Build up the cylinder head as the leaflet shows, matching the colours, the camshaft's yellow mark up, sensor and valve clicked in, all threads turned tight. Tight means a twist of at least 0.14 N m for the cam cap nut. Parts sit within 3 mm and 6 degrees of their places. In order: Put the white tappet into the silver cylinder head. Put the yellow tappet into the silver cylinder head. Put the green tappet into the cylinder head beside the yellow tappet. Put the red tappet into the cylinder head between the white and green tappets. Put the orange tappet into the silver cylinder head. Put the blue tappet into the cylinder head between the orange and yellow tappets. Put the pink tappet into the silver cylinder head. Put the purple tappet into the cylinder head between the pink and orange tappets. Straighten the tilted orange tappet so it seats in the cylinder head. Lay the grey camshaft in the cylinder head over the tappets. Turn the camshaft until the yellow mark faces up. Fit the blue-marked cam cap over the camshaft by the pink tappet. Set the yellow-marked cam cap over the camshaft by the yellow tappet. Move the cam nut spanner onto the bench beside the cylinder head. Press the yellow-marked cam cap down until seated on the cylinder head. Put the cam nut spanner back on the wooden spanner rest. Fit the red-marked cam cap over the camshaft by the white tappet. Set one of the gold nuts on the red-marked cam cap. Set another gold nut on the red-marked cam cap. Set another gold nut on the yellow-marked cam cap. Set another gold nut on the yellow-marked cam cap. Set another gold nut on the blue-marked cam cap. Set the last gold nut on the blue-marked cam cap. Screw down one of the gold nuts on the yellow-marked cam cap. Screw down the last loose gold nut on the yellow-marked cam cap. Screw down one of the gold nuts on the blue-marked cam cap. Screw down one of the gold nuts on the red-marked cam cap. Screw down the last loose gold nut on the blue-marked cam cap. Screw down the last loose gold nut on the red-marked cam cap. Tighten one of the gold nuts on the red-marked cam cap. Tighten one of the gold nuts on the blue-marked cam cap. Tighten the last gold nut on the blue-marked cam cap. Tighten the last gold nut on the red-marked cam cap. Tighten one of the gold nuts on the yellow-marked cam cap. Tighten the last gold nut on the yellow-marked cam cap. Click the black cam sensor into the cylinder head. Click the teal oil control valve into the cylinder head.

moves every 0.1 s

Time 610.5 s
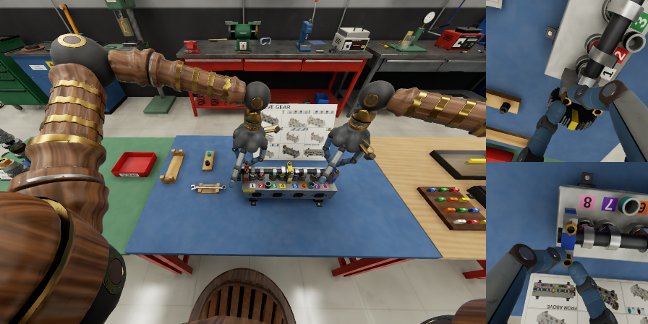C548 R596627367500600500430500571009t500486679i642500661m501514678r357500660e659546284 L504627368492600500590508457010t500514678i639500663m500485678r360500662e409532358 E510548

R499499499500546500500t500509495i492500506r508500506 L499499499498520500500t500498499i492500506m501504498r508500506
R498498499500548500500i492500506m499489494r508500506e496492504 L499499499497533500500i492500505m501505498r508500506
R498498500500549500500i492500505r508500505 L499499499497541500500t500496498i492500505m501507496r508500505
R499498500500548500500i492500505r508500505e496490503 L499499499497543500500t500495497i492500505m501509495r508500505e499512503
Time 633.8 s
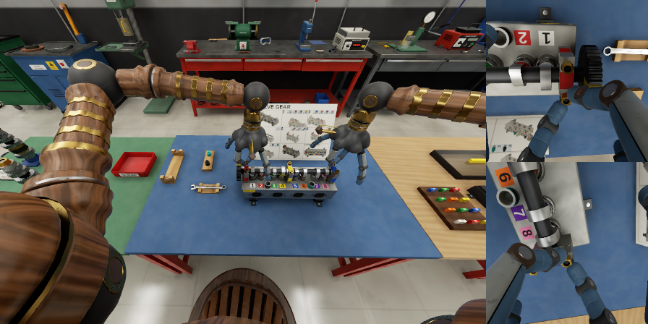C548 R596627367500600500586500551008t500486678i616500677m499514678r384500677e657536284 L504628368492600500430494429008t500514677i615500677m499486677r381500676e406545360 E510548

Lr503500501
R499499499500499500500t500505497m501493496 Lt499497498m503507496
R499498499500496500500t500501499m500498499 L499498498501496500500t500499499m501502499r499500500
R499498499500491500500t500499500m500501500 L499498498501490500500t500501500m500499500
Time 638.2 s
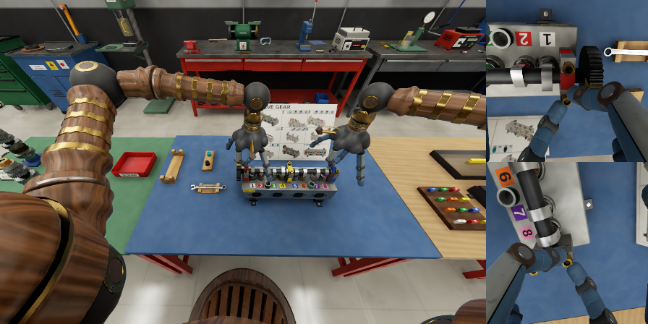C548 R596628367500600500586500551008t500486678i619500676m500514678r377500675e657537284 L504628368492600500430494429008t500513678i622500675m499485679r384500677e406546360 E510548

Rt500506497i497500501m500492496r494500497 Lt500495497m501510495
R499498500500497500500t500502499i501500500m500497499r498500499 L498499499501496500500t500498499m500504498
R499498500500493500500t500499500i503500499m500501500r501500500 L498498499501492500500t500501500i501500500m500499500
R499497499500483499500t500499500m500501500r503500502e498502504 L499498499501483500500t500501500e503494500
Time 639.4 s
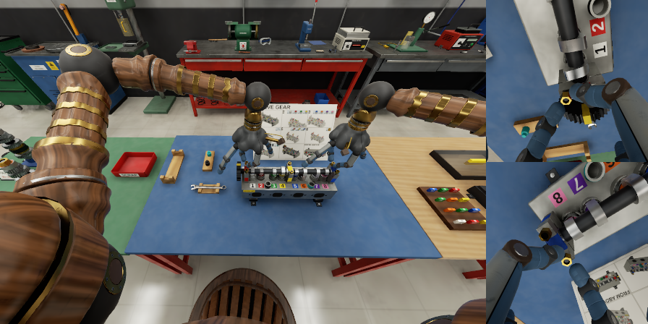C548 R596627367500600500474500597017t500482678i637500665m500518679r366500667e659545284 L504628368491600500557505418017t500518678i630500670m499481678r374500672e409537359 E510548

R499500499500456499500i510500492r491500493 L499500499504454499500i516500489r480500488
R498500499500455500500i507500494r491500492e500510504 L499500499504466499500i511500492r485500490
R499501499500455500500m500501500r493500494 L499500499502485500500i507500494r491500493
R499500499500467500500r495500495e499506504 Lt500501501r496500496
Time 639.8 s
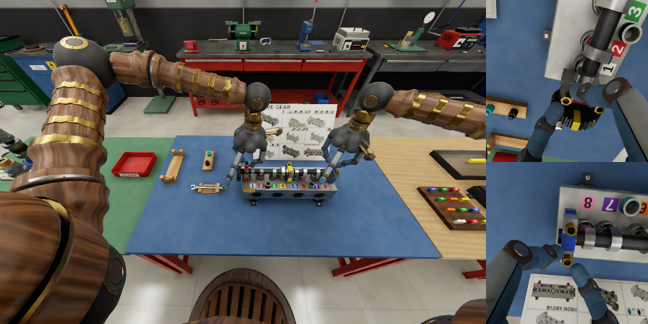C548 R596628367500600500420500560018t500481679i645500658m500519679r356500659e660549284 L504628368491600500585508447017t500518678i642500661m500481678r358500661e409533358 E510548

R499499499500485500500 Li504500497m500499501r497500497
Lr497500497
R498499499 Li504500496r497500497
Li501500499m499499501
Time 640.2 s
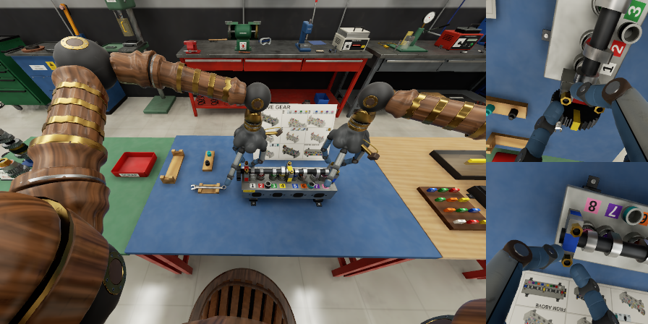C548 R596628367500600500416500554019t500481679i645500658m500519679r355500657e660549284 L504628368491600500584508447018t500519679i645500658m501481679r360500663e409533358 E510548

Lr497500497
Rt500504499m500497500 L498499499500498500500t500496499i501500500m499503500r494500495
R499499499500497500500t500506499m500495500 L498499499501491500500t500494500m499505500
R499499499500494500500t500505500 L498500499501486499500m499506500e502497499
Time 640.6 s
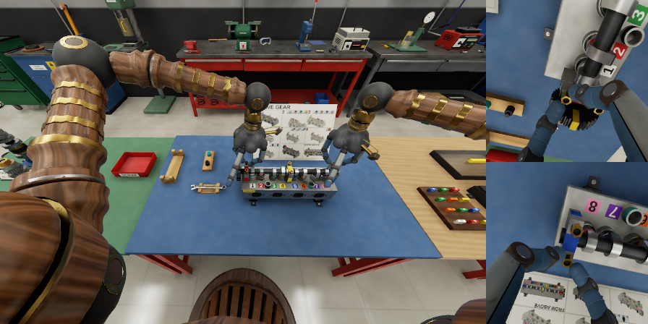C548 R596628367500600500414500552012t500485679i645500658m500516679r354500657e660549284 L504628368491600500589508455012t500516679i646500658m500484679r356500659e409533358 E510548

R499499499501495500500t500500501m500495500 L499500499501489499500t500499500m500506500
R499499499501499500500t500499500m500497500 Lt500497498m499504498
R499499499500507500500t500504497i499500501m500495497r500500501 L499500499500505500500t500494496i498500501m498508495r502500502
R499499499500516499500t500507496i494500505m500491494r503500503 L499500499499515500500t500491495i494500505m498512492r507500506
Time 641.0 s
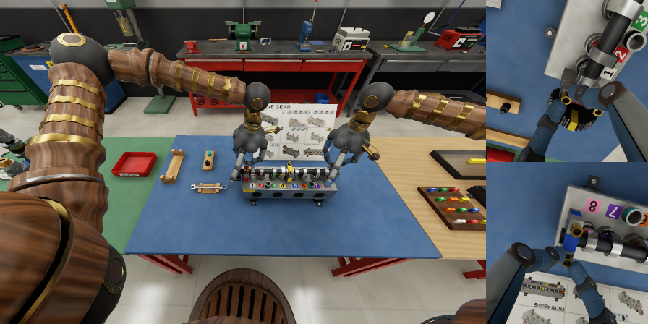C548 R596628367500600500417500556010t500485679i645500658m500515679r353500657e660549284 L504628368491600501589508455010t500515679i642500661m500486679r355500659e409532358 E510548

R499499499500529499500t500509495i492500506m500488492r508500506e497494504 L499499499497528500500t500491495i491500507r510500508
R498499499500541500500t500508496i492500506m499489493r509500508 L499499499496538500500t500491495i492500506m500512493r509500507
R498498499500547500500i492500506m499489494r509500507e497493503 L499499499496542500500i495500504r508500506e498511503
R499498499500548500500i492500505r505500504e497490502 L498499498497544500500i498500501r508500506
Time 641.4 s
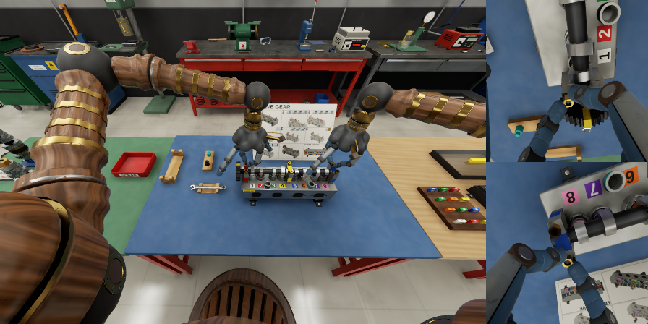C548 R596628367500600500465500594008t500486678i635500666m501514678r367500668e659546284 L505628368492600500551504414010t500515679i630500670m498485679r366500667e408536358 E510548

R499498499500548500500i492500505r505500503 L496499497497544501500r508500505
R498498499500548500500i492500505m497489494r503500502e497493503 L493499496496544502500
R498498499500548500500i492500505 L495499497496545501500t500494497i495500503m497511494
R499498499501548500500i492500505r504500502e497492502 L496499499496545501500i494500504m493511494r505500503e500511503
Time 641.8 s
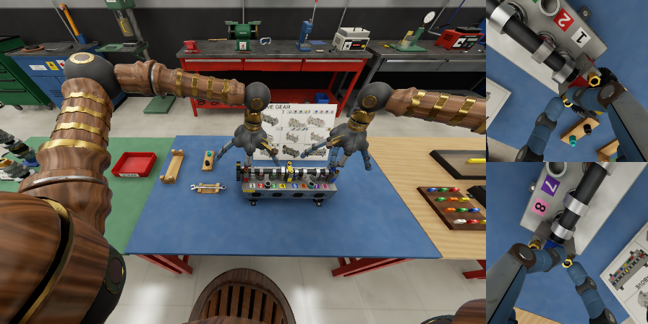C548 R596628367500600500537500593008t500486678i625500672m500514678r370500671e658542284 L505628368492600500486499401005t500512678i628500672m505487678r373500672e407541360 E510548

R499498499501548500500i492500504m500489494r503500502 L496500500496544501500i494500504m492511494r506500503e500508502
R499498499500547500500i492500504r503500501 L496500500496545501500i497500502r506500503e499509502
R499498500500541500500i494500503r503500502 L496499500497540501500i500500499
R499499500500523500500 L496500501499522501500i501500499m493511494r504500502
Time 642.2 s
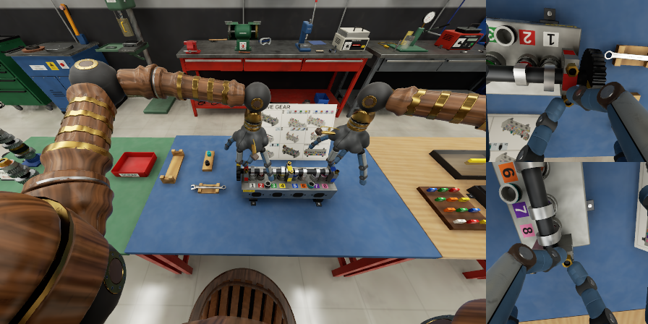C548 R596628367500600500585500553008t500486678i617500676m500514678r375500673e657538285 L505628368492600500432494427005t500513678i623500674m504488678r380500675e407545360 E510548

Rr504500502 L496500501500506500500t501493496i500500499m492511494r504500502
R499498499r501500500 Lt501493496i496500502
hold
Rr502500501 Lt501494497i495500503m492511494
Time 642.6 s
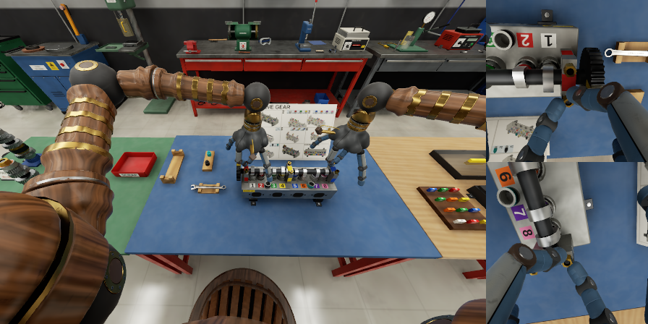C548 R596628367500600500586500551008t500486678i616500677m500514678r377500674e657538284 L505628368492600500430494429005t500512678i620500675m503487678r383500677e406545361 E510548

Lt501493497m491511494r501500500
Rr504500502 Lt501493497
Lt502493496i499500500r501500500
Lt502493496i500500499
Rt500508496m499490494r502500501 Lt502494496m491511494
Lt502494496i498500500
Rt500507496m499491495 Lt502494497i498500501m496510495
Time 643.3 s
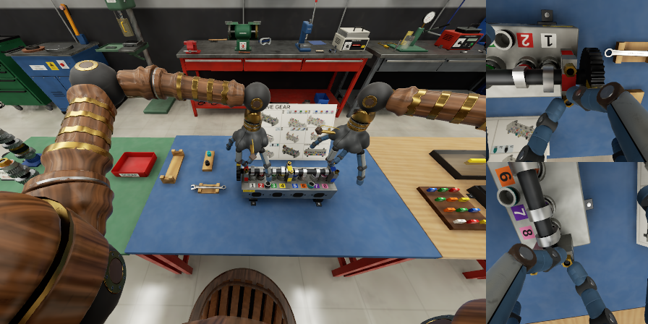C548 R596628367500600500586500552008t500486679i616500677m500514678r382500676e657538284 L505628368492600500430494429005t500512678i616500676m503487678r385500677e406545361 E510548

R499497500500498500500t500503498m500496498 L497499501501497501500t501497499i499500500m496504498
R499497500500494500500t500499500m501500500r499500499e498499503 L496499501501494501500t500500501i501500500m500499500
R499497499500485500500m500501500 L497498501501485500500t500501500
R498497499500475500500t500499499m500502500 L497498501502473500500t500502500m499498500e501494499
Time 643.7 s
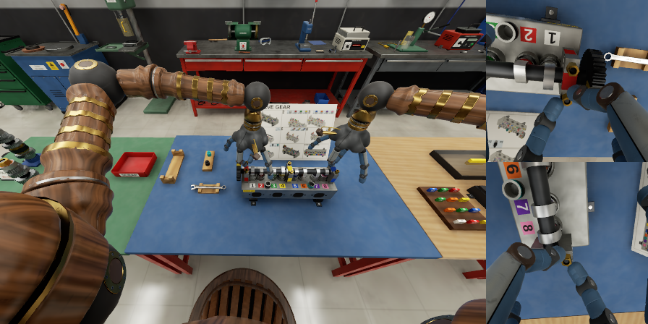C548 R596627367500600500576501565011t500484679i616500677m500515679r382500676e657538284 L504627368492600500443495418009t500514679i617500676m506485679r385500677e407545360 E510548

R498498499500466500500t500498499m500503500r499500500 L498499500504463500500t500502499m497498500
R499499499501460500500m500503500e501510503 L498499500504457500500t500504499m497497499
R499499499501458500500t500498500i506500497r495500498 L499499499504454500500m497498499
R499499499500458499500i516500491r485500491e500510504 L499499499504453500500t500502500m498498499e504489499
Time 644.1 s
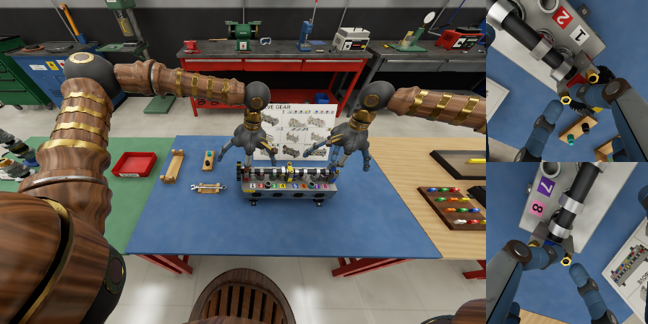C548 R596627367500600500526500597017t500482678i619500676m500518679r378500675e658542284 L504627368491600500504500400016t500518678i617500676m503482678r385500677e407541360 E510548

R499499499500458499500i519500489m500501500r485500491 L499499499504453500500i512500494m498499500r487500494
R499499499500457500500i519500488r486500491e500509504 L499499499504454500500t500501501i519500489m498499501r483500491e503490498
R499500499500457500500t500499500i514500490r488500491 L499501499504454500500i519500489r480500487
R499499499500456500500i510500492e500509504 L499500500505454500500i515500489r482500487e503490498
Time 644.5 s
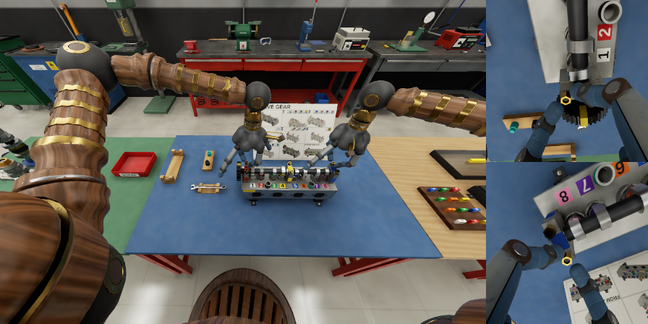C548 R596627367500600500461500592018t500481678i640500662m500519679r360500663e659545284 L504627368491600500568506427018t500518679i636500666m501481679r366500667e409535359 E510548

R498500499500456500500i506500495 L499500499504463499500i511500491r486500490
R499500499500455499500i504500497r496500496e500509504 L499500499502482499500
R499500499500463499500r497500497 L498500499500496500500i505500496r496500497
R498500499500481500500r497500497
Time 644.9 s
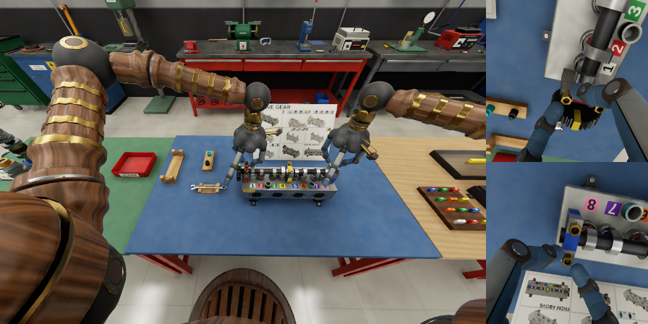C548 R596628367500600500417500555018t500481678i646500658m500519679r358500661e660549284 L504628368491600500584508447018t500519679i646500658m501481679r354500658e409533358 E510548

R498500499r495500496
Lm499499500
Rr497500497
R499499499500499500500t500504500m500496500 Lt500495500m499504500
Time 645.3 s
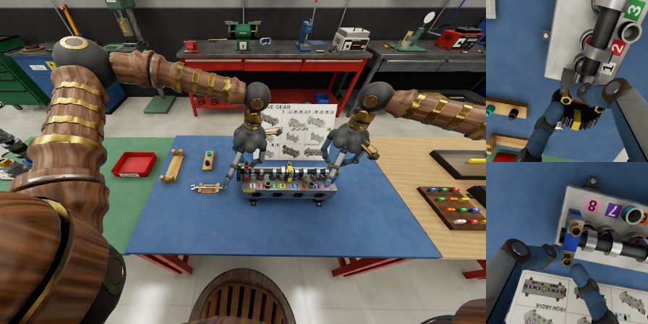C548 R596628367500600500416500554018t500481678i646500658m500519679r354500658e660550284 L504628368491600500584508446018t500519679i646500658m501481678r355500658e409533358 E510548

R499499499500496500500 L499499499500501500500r499500499
R499499499500495500500t500504500m500495500 L499499499500504500500t500495500m499505500
R499498499500496499500t500504500m500495500 L499499499499510500500t500499500m500505500
R499498499500501499500t500499500m500497500 L499500499498520500500t500498498m500503498r499500499e500506502
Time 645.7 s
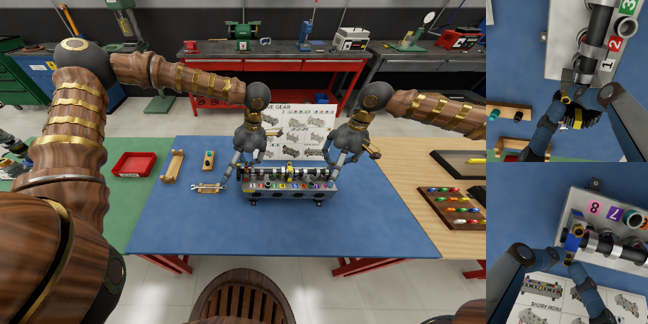C548 R596627367500600500413500549011t500485679i646500658m500515680r354500658e660550284 L504628368491600500577507437011t500515680i646500658m500485680r355500659e409534358 E510548

R499499499500507500500t500502499m500495497r501500501e498498503 L499500499497534500500t500495496i498500502m500507495r501500501
R499500499500514500500t500505497i496500503m500491494r506500505 L499500499496544500500t500491495i494500505m500511493r505500504
R499499499501526500500t500508495i492500507m500488492r508500506 L497500498496547500500t500489495i490500508m502512493r509500507e497514503
R499498499501538500500t500507496i492500506m499488493r508500506e498493501 L495499497496547501500r509500507
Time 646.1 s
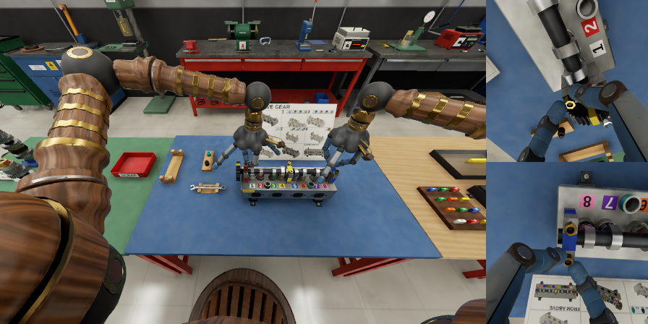C548 R595628367500600500432500573009t500486678i641500662m501514679r361500663e659549284 L506628368493600500524502403010t500516680i638500664m500487678r362500664e408538359 E510548

R499498498500544500500i492500506m498488493r508500506 L492499497496548502500i492500506r508500506
R498498498500545499500i492500506r508500506 L489499498496548502500i492500506r508500505e497512502
R498498499500545499500t500505498i492500505r508500505e497493503 L492499499496547501500i492500505m496505498r508500505e499510502
R498498499500547500500i492500505m499487493r508500505 L495501501497545501500i492500505m491505497r508500505e502511503
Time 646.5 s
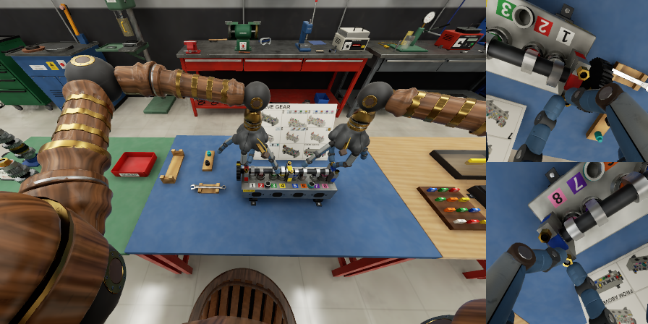C548 R596627367501600500494500600008t500486678i630500670m499514678r370500669e659544285 L505627368492600500455497411000t500510677i629500671m508491675r372500671e407542360 E510548

R499499500500548501500t500506497i492500505m501487493r508500505 L497501501497540501500r508500505e502510503
R499499500500548501500i492500505r508500505 L497501501498524501500i493500504m489506497r507500504
R498499499500548500500i492500504r509500505e497492502
R498499499500547500500i495500502r508500504 L496501502500501501500
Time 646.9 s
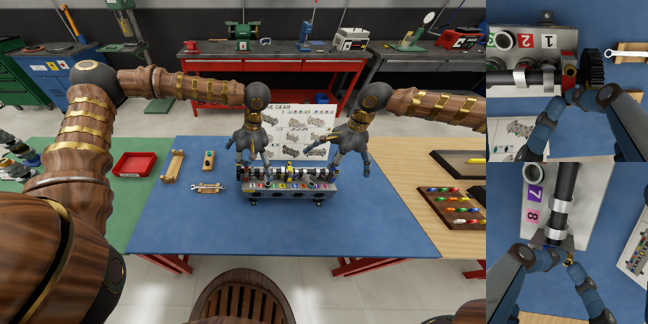C548 R596628367500600500562500578008t500486678i621500675m500514679r380500675e657541285 L505627368492600500430494428000t500510677i622500675m506491675r379500675e406545361 E510548

R498498500500545500500i497500501e496490502 Lt501495497i497500501r502500501
R498499500500530500500i496500502r504500502
R498498500500512500500 Lt501495497i498500501m490506497r502500501
Lt501495497i497500501
